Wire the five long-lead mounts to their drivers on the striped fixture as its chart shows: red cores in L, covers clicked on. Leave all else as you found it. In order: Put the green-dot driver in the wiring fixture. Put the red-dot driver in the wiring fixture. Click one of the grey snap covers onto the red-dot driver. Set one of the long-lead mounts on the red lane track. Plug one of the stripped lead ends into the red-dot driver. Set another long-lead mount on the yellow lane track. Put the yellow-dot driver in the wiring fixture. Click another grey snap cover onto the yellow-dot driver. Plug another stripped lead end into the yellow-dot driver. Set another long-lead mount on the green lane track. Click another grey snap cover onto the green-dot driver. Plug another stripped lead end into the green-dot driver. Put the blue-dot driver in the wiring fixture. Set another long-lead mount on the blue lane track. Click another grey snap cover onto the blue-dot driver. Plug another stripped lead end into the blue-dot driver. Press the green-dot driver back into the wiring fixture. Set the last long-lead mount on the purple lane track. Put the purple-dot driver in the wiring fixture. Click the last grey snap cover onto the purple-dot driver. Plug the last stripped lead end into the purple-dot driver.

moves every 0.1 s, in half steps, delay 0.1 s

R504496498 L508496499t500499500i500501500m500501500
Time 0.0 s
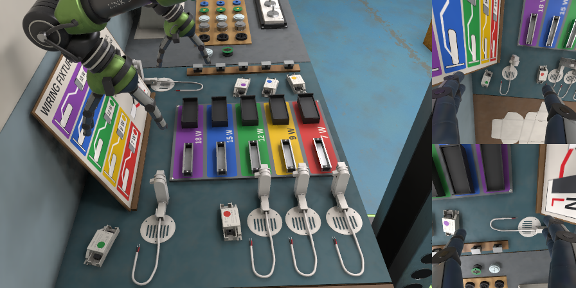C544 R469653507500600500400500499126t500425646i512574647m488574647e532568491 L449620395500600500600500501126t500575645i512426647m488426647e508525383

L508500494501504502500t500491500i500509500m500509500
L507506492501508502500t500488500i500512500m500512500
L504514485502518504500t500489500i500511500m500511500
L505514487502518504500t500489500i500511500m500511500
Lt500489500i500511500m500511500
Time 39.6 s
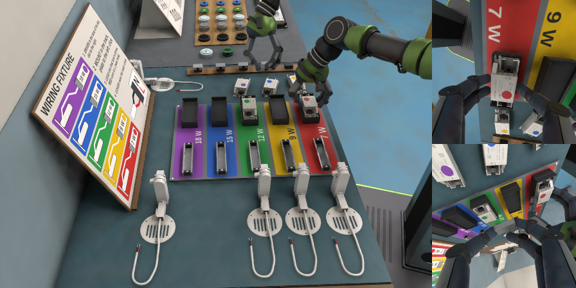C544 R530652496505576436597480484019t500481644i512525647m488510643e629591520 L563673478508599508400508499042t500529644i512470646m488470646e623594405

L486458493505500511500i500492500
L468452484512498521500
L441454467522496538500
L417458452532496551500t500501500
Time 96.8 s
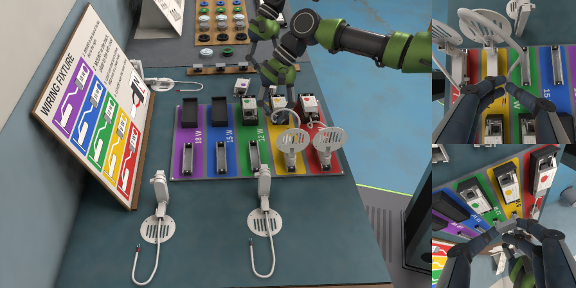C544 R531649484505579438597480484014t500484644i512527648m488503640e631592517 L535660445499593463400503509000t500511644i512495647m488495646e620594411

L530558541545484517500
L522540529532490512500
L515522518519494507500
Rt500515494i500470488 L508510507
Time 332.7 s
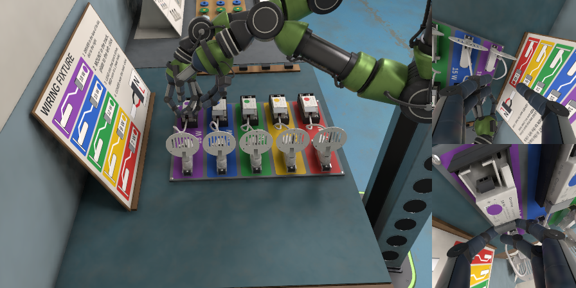C544 R471672468506580440597480483013t500482645i512525646m488500639e568603510 L482630428458591501412460474040t500529645i512472646m488472647e598608400

R501522502
R503526501t500518493i500469488m500497498
R503528501502500499500t500521492i500466487m500494497
Rt500527485i500468489m500496499
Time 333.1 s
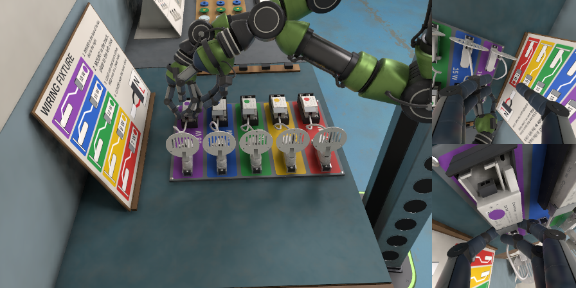C544 R471674467505580440597481483013t500484644i512526646m488500639e567602510 L483630428458591501413459474040t500529645i512472646m488472647e598608400

R505522502t500527485
R505514502
R507508501t500525486
R507504501
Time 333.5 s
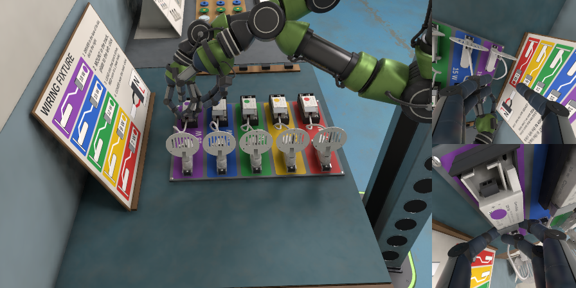C544 R470674468505580440597480483012t500486643i512528647m488502639e566602510 L482630428458591501412460473040t500529645i512472646m488472647e598608400

hold
R507504501
hold
R507504501 L503498501
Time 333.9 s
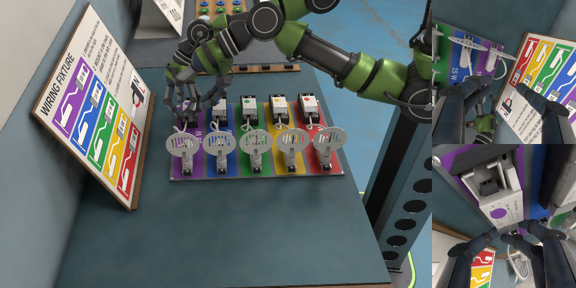C544 R470673468506580440596480483011t500486643i512528647m488500639e566603510 L482630428458591501412460473040t500529645i512472646m488472647e598608400

hold
hold
R507504501t500513494i500482496m500498499
R507502501t500501500i500499500m500499500
Rt500499500i500501500m500502500
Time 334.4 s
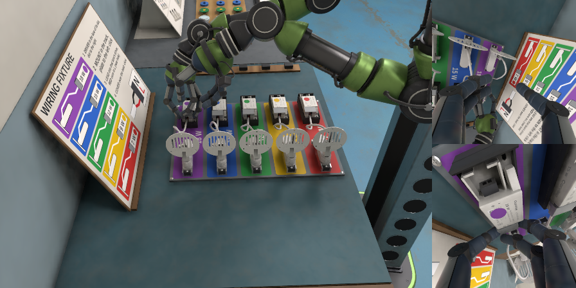C544 R470673468506580440597480483012t500486643i512528647m488500639e567603510 L482630429458591501412460474040t500529645i512472646m488472647e598608400

Rt500498500i500503500m500503501
R504500500t500497500i500503500m500505501
R504496500t500491500i500507499m500518504
R505484502t500486501m500528506
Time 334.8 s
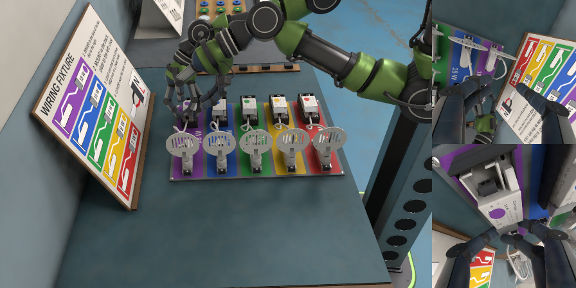C544 R471673468506580440597480483017t500482644i512531647m488501639e567603510 L482630429458591501412460474040t500529645i512472646m488472647e598608400

R502468505i500503499m500533506
R504452523t500493501i500498500m500518504
R506442543i500495500m500506502
R513438573i500495500
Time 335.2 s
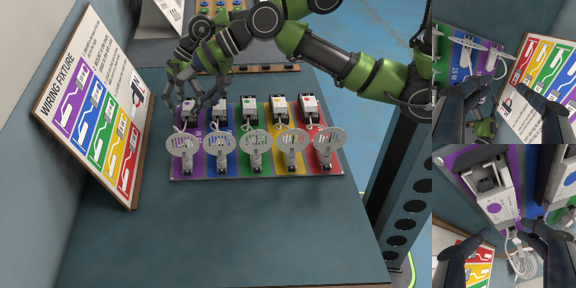C544 R471669469505580440597480483047t500469645i512535646m488531646e569603511 L482630429458591501412460474040t500529645i512472646m488472647e598608400

R519438595
R521440605
R520448598
R516462574
